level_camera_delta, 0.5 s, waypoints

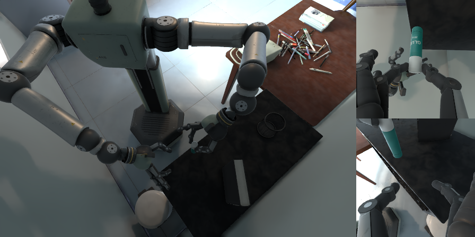R -81 723 130, 80 60 -2, -2 -1 -100, 64, tips 0 -41 145, 23 102 129, 0 40 146, -23 102 129. L 27 649 174, -61 71 -36, 52 0 -86, 19, tips 0 18 144, 23 -77 145, 0 -18 146, -23 -77 145. Camera 793, -5 92 40, 100 6 0

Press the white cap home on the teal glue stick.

R478491501501500500506t500497500i500499500m500503500r500499500 L571462569500458500485t500485495i500500501m500521492r500500500
